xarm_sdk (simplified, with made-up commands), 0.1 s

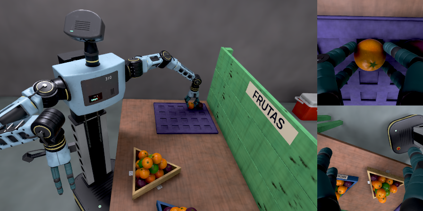R 402 -316 324, 0 0 -100, -96 29 0, 112, tips 19 -66 131, 19 66 131, -19 66 131, -19 -66 131. L 187 721 43, 0 0 -100, 61 79 0, 38, tips 19 27 131, 19 -27 131, -19 -27 131, -19 27 131. Base. Camera 891 -398 928, -56 59 -58, 68 73 8
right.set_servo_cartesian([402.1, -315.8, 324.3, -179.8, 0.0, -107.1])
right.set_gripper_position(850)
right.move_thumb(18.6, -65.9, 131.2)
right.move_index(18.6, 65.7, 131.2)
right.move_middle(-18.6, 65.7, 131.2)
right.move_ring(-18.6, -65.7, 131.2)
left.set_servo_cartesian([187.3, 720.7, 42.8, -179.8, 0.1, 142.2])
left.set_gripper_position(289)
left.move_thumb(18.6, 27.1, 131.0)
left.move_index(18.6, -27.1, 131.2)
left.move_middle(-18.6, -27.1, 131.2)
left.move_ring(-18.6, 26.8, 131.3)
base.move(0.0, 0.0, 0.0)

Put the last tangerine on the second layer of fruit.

right.set_servo_cartesian([402.2, -315.7, 324.3, -179.8, 0.0, -107.1])
left.set_servo_cartesian([187.5, 720.3, 42.8, -179.8, 0.1, 142.2])
left.set_gripper_position(175)
left.move_thumb(18.5, 24.3, 130.5)
left.move_index(18.6, -21.5, 130.2)
left.move_middle(-18.6, -21.8, 130.3)
left.move_ring(-18.6, 21.8, 130.3)
base.move(-0.1, 0.0, 0.0)
